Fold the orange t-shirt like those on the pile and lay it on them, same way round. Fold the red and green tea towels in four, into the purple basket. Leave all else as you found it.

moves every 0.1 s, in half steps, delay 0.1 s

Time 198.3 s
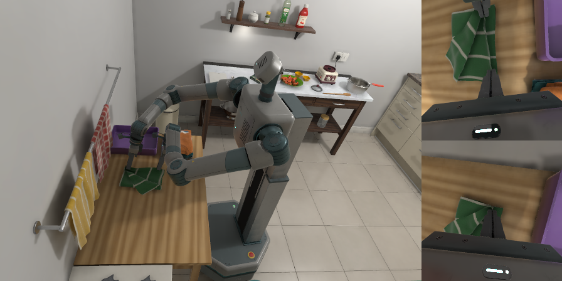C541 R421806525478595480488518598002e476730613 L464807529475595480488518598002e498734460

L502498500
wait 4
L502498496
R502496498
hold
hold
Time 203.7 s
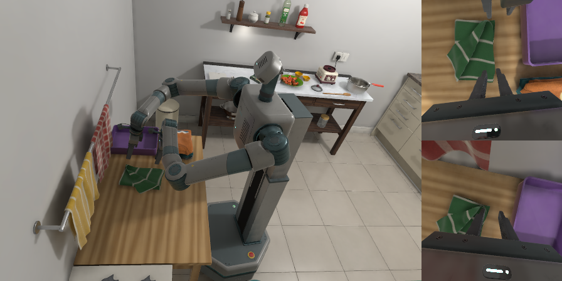C541 R420792537476597497488500599040e473719616 L461794530478597497488500599027e497730451

R498488504 L480498415501500484500
R498486504 L480498417503500484500
R498486504 L480498417501500484500
R498486502 L478498415501500484500
R498488502 L476500413501500488500
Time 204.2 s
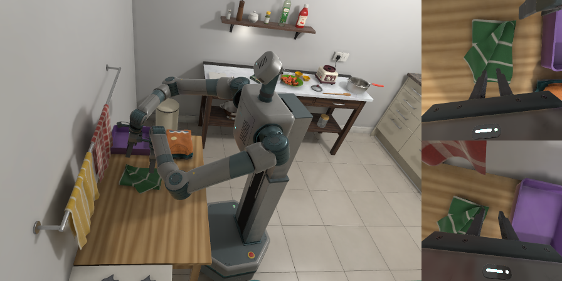C541 R419790538476597497488500599040e473718616 L456794512490599499488500599027e498728437

R498488504 L472506409502500492500
R500488504 L470514407
R500486504 L470524409e518496449
R500488504 L479534427
R498488504502502500500 L486542451
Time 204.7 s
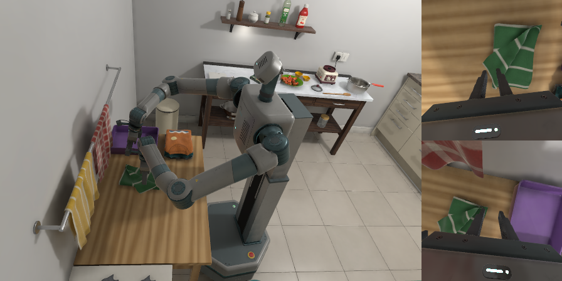C541 R419788539476597497488500599040e472717617 L449797493495600500488500599027e502727425

R498490504 L495546474
L497542488
R502494500500500500500 L502528496
hold
L502502500
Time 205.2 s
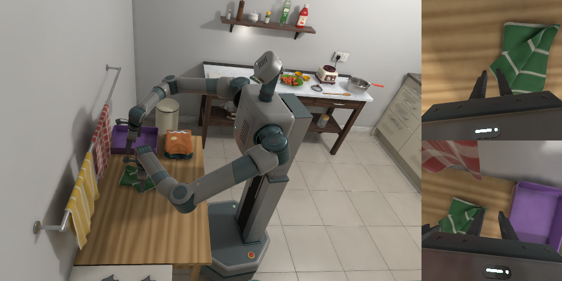C541 R418786539476597498489500599040e472716617 L448805488495600499488500599027e504730422

hold
R502498500
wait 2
L500504500
L498510502
L496516504
L494518504
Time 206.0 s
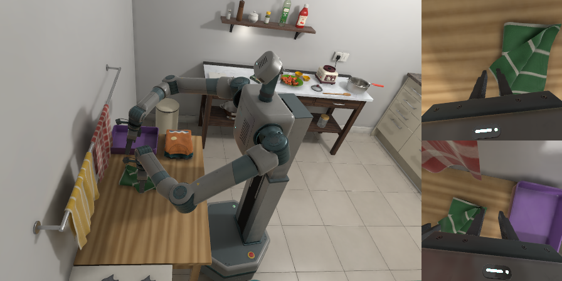C541 R418786539476597497488500599040e472716617 L447806489495600499488500599027e504731423

L494518506
L494516504500500500500
hold
L500504500
hold
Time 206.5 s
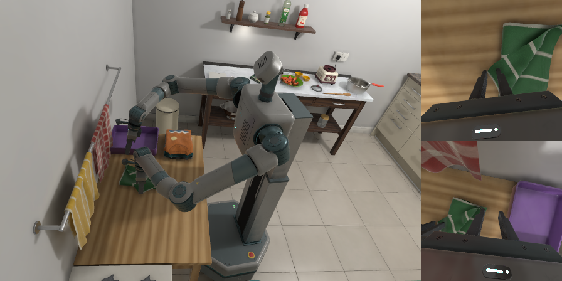C541 R418786539476597497488500599040e472716617 L446810490495600499488500599027e504732426

hold
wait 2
L502500500
L502502500
L502504500
L502506498
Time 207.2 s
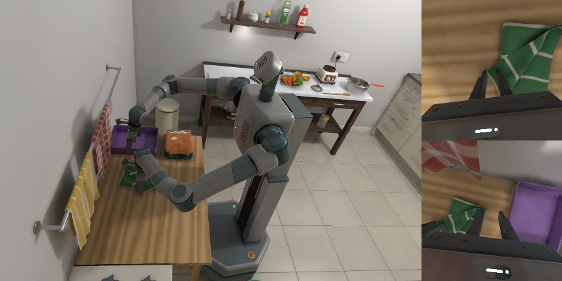C541 R418786539476597497488500599040e472716617 L446811490495600499488500599027e504733426

L502506498
L502506498
L502504498
L502506498
L502504498
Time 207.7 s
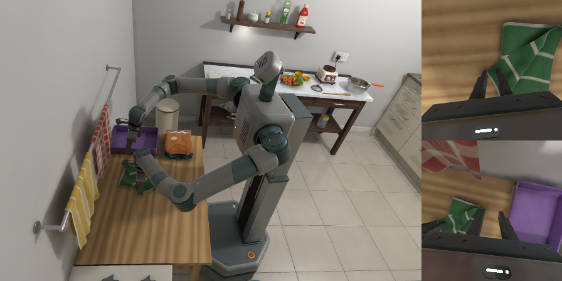C541 R418786539476597497488500599040e472716617 L446812490495600500488500599027e504733426

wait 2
L502504498498500500497
hold
L502502498498500500497
hold
L502504498500500500497
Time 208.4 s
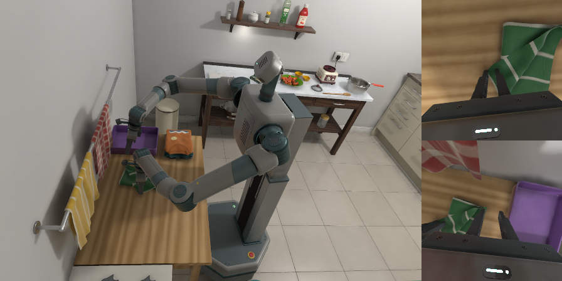C541 R418786539476597497488500599040e472716617 L446812490495600499488500599021e504733426

hold
L504502498500500500497
hold
L504504496498500500497
hold
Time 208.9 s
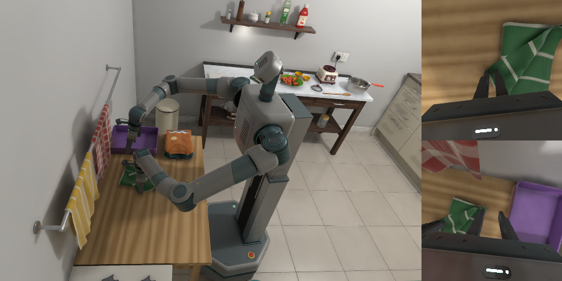C541 R418786539476597497488500599040e472716617 L445812490495600500488500599015e504733426

L502504496498500500497
hold
L502504498500500500497
hold
L504504498500500500497
